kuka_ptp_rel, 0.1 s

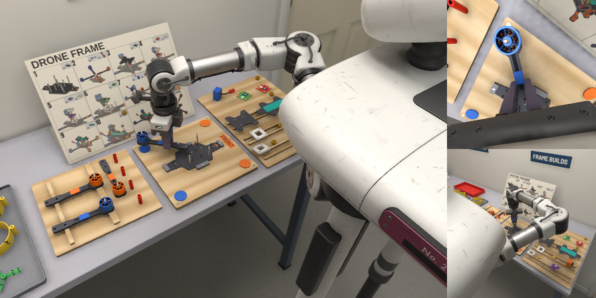R joints 34 101 -91 110 -80 85 28, 681 166 53, 0 0 -100, 72 -69 0, 14. Torso joints 601. Base. Camera -48 486 800, 58 -41 -70, -56 -83 2

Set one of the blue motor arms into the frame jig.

PTP_REL {A1 0.00, A2 -0.08, A3 -0.14, A4 0.20, A5 -0.15, A6 -0.14, A7 0.19}
GRIP(0.4)
